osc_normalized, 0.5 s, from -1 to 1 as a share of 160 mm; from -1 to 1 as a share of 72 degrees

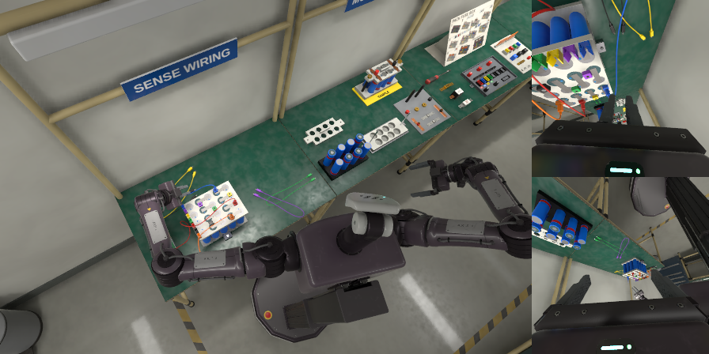R 269 -418 446, 23 63 -74, -94 34 0, 110. L 482 484 259, 42 -59 -69, 90 20 38, 18. Base. Camera -94 343 1560, 40 -15 -91, -22 -97 7

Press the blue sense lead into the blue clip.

[0.003, -0.002, -0.001, 0.000, 0.000, 0.000, -1.00, 0.201, 0.029, -0.457, 0.152, 0.320, 0.108, 0.67, 0.000, 0.000, 0.000]
